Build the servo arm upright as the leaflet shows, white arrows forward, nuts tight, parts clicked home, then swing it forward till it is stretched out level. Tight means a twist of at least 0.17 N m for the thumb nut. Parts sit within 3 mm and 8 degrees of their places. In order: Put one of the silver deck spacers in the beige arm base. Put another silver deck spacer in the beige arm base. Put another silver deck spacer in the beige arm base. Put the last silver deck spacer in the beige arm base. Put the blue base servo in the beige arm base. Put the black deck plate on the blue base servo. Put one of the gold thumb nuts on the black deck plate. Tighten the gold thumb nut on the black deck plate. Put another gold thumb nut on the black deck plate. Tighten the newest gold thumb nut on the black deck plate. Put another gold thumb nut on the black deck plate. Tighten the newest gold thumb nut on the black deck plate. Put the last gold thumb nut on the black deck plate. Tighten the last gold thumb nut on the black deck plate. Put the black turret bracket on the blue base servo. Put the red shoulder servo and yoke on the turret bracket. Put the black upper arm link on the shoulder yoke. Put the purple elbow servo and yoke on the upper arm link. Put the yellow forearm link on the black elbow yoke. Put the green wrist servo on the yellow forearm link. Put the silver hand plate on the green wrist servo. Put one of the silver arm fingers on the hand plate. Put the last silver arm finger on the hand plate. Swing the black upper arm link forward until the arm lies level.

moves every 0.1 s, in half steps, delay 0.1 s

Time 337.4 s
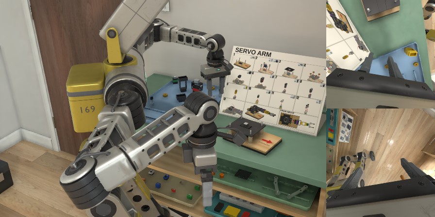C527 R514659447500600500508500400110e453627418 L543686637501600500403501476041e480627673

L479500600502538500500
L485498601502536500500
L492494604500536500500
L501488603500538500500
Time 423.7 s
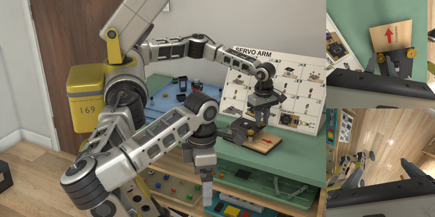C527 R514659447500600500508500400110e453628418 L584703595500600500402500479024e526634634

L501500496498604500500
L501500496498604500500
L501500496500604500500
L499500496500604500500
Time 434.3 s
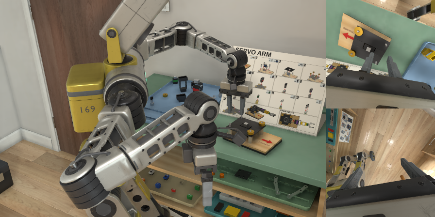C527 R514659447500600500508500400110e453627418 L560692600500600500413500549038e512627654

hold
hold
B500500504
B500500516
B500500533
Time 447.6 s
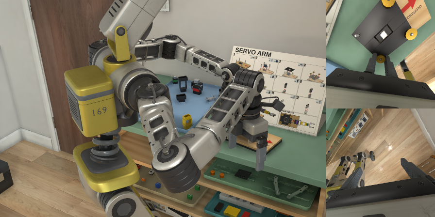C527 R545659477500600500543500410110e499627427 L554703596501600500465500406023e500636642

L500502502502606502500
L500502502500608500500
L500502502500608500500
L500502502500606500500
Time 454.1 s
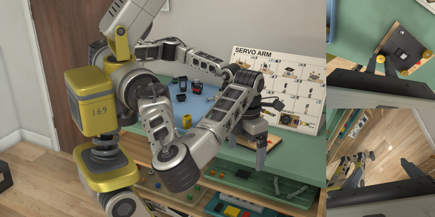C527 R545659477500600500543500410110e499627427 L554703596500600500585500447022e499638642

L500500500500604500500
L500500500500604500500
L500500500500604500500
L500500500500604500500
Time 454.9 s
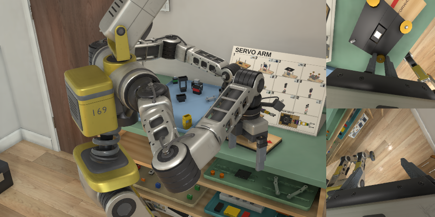C527 R545659477500600500543500410110e499627427 L554703596500600500446500416022e500636642

L500500500500602500500
L500500500500602500500
L500500500500604500500
L500500500500604500500
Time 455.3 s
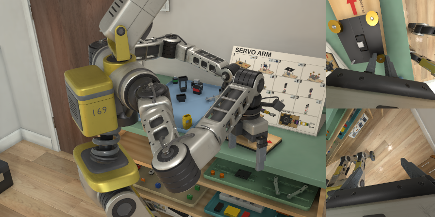C527 R545659477500600500543500410110e499627427 L554703596500600500402500480022e500635642

L500500500500602500500
L500500500500602500500
L500500500500604500500
L500500500500604500500
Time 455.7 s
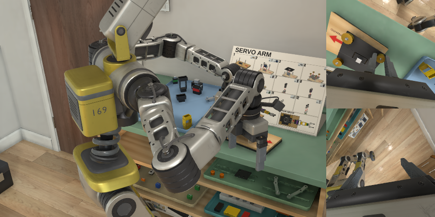C527 R545659477500600500543500410110e499627427 L554703596500600500417500555022e500634642

L500500500500604500500
L500500500500604500500
L500500500500602500500
L500500500500602500500
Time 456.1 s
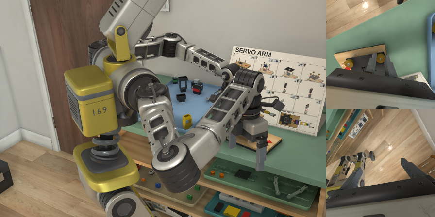C527 R545659477500600500543500410110e499627427 L554703596500600500481500598022e500634642

L500500500500598500500
L500500500500574500500
L500500500500544500500
L500500500500520500500
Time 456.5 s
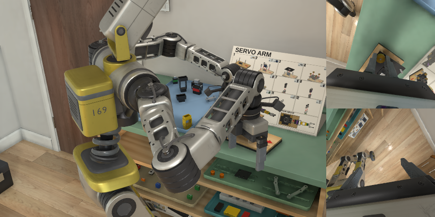C527 R545659477500600500543500410110e499627427 L554703596500600500543500590022e500633642

L500500500500506500514
L500500500500500500510
hold
hold
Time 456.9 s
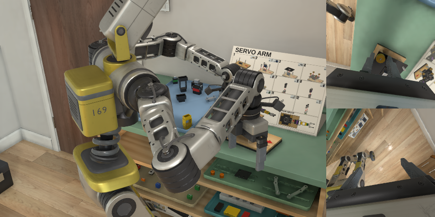C527 R545659477500600500543500410110e499627427 L554703596500600500547500588032e500633642

L500500500500496500500
L500500500500476500500
L500500500500450500500
L500502500500424500500e500496500
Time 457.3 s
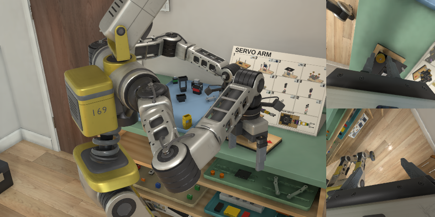C527 R545659477500600500543500410110e499627427 L554703596500600500535500594032e500633642

L500502500500404500500
L500500500500398500500
L500500500500398500500
L500500500500398500500
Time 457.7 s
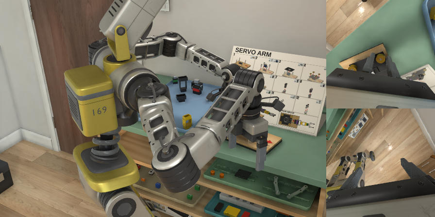C527 R545659477500600500543500410110e499627427 L554703596500600500474500597032e500633642

L500500500500396500500
L500500500500396500500
L500500500500396500500
L500500500500398500500
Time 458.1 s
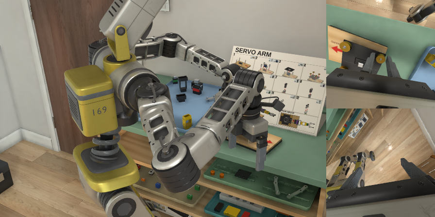C527 R545659477500600500543500410110e499627427 L554703596500600500409500540032e500634642

L500500500500398500500
L500500500500396500500
L500500500500396500500
L500500500500398500500
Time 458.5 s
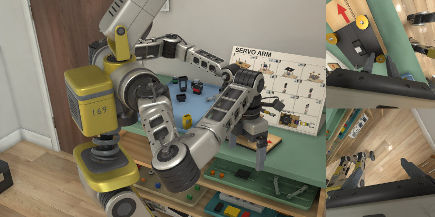C527 R545659477500600500543500410110e499627427 L554703596500600500407500463032e500635642

L500500500500398500500
L500500500500396500500e500494502
L500500500500396500500
L500498500500398500500
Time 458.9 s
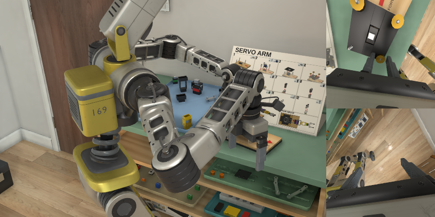C527 R545659477500600500543500410110e499628427 L554703596500600500461500408032e500635642

L500500500500398500500
L500500500500396500500
L500500500500396500500
L500500500500398500500
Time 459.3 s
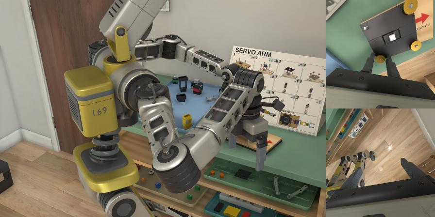C527 R545659477500600500543500410110e499627427 L554703596500600500529500404032e500636642

L500500500500398500500
L500500500500396500500
L500500500500396502500
L500500500500398502500
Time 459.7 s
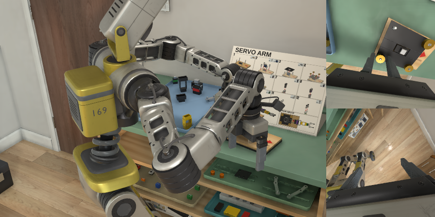C527 R545659477500600500543500410110e499627427 L554703596500600500588499453032e499637642

L500500500500402500500
L500500500500428500500
L500500500500456500500
L500500500500480500500
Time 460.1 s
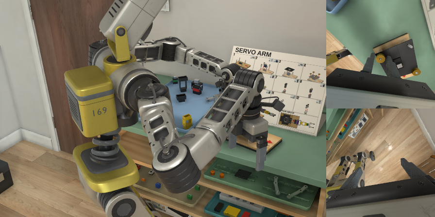C527 R545659477500600500543500410110e499627427 L554703596500600500597500524032e499639642

hold
hold
L500500500500500500483
hold
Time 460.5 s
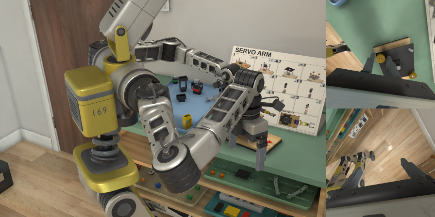C527 R545659477500600500543500410110e499627427 L554703596500600500596500529024e499639642

hold
hold
L500500500500504500500
L500500500500526500500
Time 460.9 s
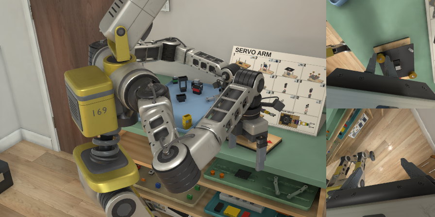C527 R545659477500600500543500410110e499627427 L554703596500600499596500528022e499639642

L500500500500552500504
L500500500500576500500
L500500500500594500500
L500500500500600500500
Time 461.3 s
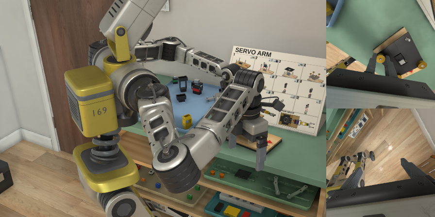C527 R545659477500600500543500410110e499627427 L554703596500600499597500474022e499638642

L500500500500602500500
L500500500500604500500
L500500500500604500500
L500500500500602500500
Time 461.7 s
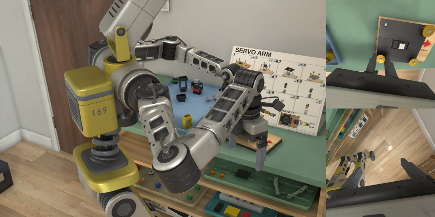C527 R545659477500600500543500410110e499627427 L554703596500600500558500418022e500637642

L500500500500602500500
L500500500500604500500
L500500500500604500500
L500500500500604500500
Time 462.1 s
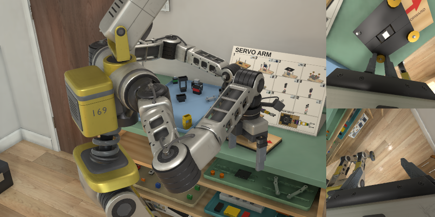C527 R545659477500600500543500410110e499627427 L554703596499600500473500404022e500636642

L500500500500604500500
L500500500500602500500
L500500500500602500500
L500500500500604500500
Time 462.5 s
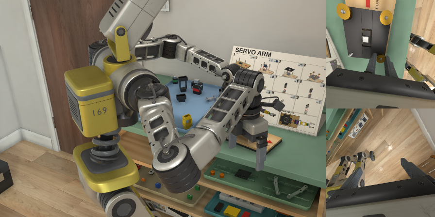C527 R545659477500600500543500410110e499627427 L554703596500600501413500451022e500635642

L500500500500604500500
L500500498500604500500
L500500498500602500500
L500500500500602500500
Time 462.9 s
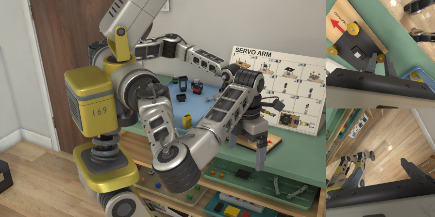C527 R545659477500600500543500410110e499627427 L554703596500600501404500528022e500634642

L500500500500604500500
L500500500500604500500
L500500500500604500500
L500500500500604500500
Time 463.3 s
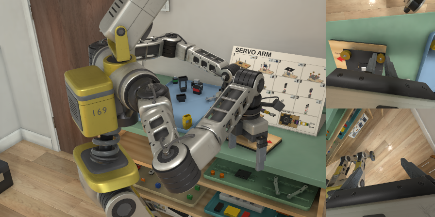C527 R545659477500600500543500410110e499627427 L554703596500600500444500583022e500634642

L500500500500602500500
L500500500500602500500
L500500500500598500500
L500500500500572500500
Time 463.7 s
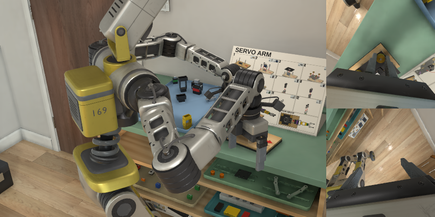C527 R545659477500600500543500410110e499627427 L554703596501600500528500596022e500633642

L500500500500544500500
L500500500500520500500
L500500500500506500515
L500500500500502500510
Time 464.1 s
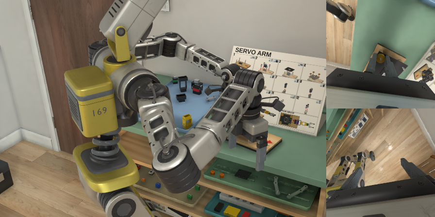C527 R545659477500600500543500410110e499627427 L554703596501600500547500588022e500633642

hold
hold
L500500500500494500500
L500500500500474500500
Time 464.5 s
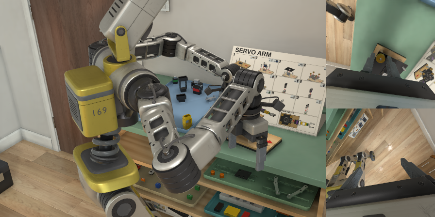C527 R545659477500600500543500410110e499627427 L554703596501600500547500588032e500633642

L500500500500450500500
L500500500500424500500e500494500
L500500500500406500500
L500500500500398500500
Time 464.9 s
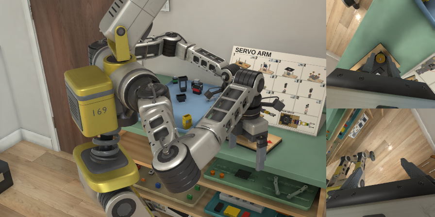C527 R545659477500600500543500410110e499627427 L554703596501600500494500600032e500633642

L498502500500396502500
L500500500500396500500
L500500500500398500500
L500500500500398500500
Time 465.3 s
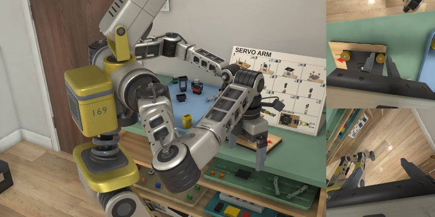C527 R545659477500600500543500410110e499627427 L554703596500600500431500572032e500633642

L500500500500396500500
L500500500500396500500
L500500500500398500500
L500500500500398500500
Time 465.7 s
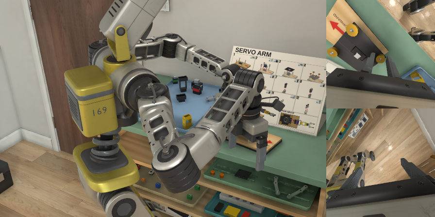C527 R545659477500600500543500410110e499627427 L554703596500600500400500492032e500635641

L500500500500396500500
L500500500500396500500
L500500500500398500500
L500500500500398500500
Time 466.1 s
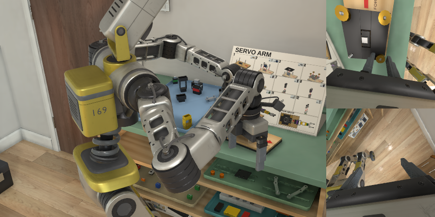C527 R545659477500600500543500410110e499627427 L554703596500600500436500424032e500636642

L500500500500396500500
L500500500502396500500
L500500500502398500500e500496500
L500500500500398500500
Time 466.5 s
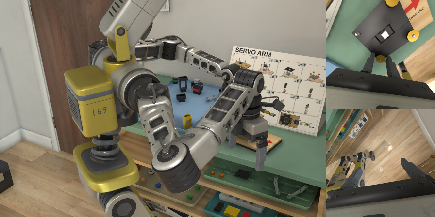C527 R545659477500600500543500410110e499627427 L554703596499600500509500400032e500636642

L500500500500396500500
L500500500500396500500
L500500500500398500500
L500500500500398500500
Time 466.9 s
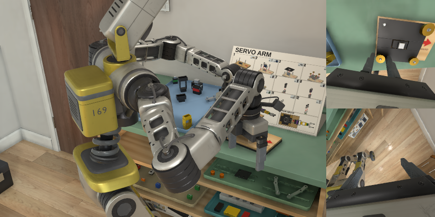C527 R545659477500600500543500410110e499627427 L554703596500600500577500437032e499637642

L500500500500396500500
L500500500500396500500
L500500500500402500500
L500500500500428500500
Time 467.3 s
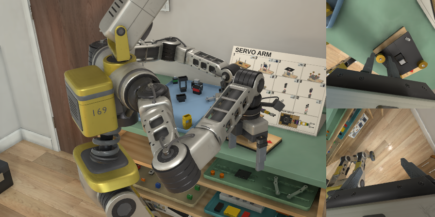C527 R545659477500600500543500410110e499627427 L554703596500600500600500509032e499639642

L500500500500458500500
L500500500500480500500
hold
hold
